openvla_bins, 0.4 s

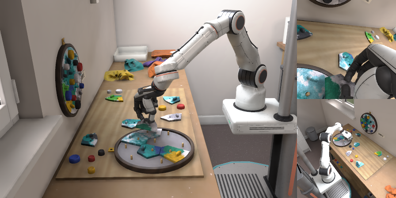R -15 102 1358, 3 93 37, -55 -30 78, 0, tips 25 52 154, 27 79 157, 9 61 97, -14 58 86, -29 54 77. Base. Camera 679, -4 -93 -37

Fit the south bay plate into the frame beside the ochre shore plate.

205 147 78 130 145 135 1 128 128 128 128 128 128 128 128 128 128 128 128 128 128 128 128 128 128
